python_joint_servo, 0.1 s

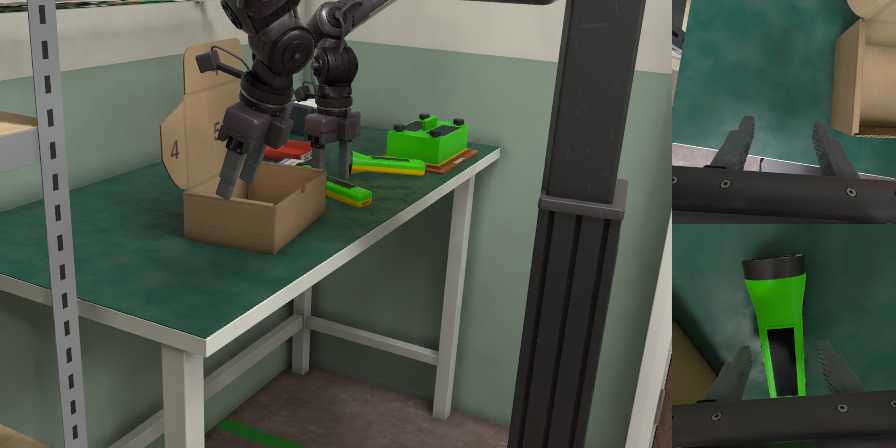R joints 52 49 -92 101 -62 -30 154, 357 -200 42, 0 0 -100, -33 -94 1, 62. L joints 46 77 -88 132 -40 -43 123, 335 227 145, 34 -8 -94, -1 -100 8, 56. Torso joints 856. Base. Camera -151 1157 458, 32 -89 -33, -93 -36 4
right.servo_j([0.908, 0.848, -1.614, 1.755, -1.082, -0.516, 2.693])
right.gripper.move(0.062)
left.servo_j([0.811, 1.345, -1.537, 2.309, -0.701, -0.744, 2.138])
left.gripper.move(0.056)
torso.move(0.856)
base.move(0.000, 0.000, 0.000)

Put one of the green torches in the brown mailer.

right.servo_j([0.885, 0.832, -1.624, 1.713, -1.038, -0.520, 2.656])
left.servo_j([0.811, 1.346, -1.537, 2.309, -0.700, -0.744, 2.137])
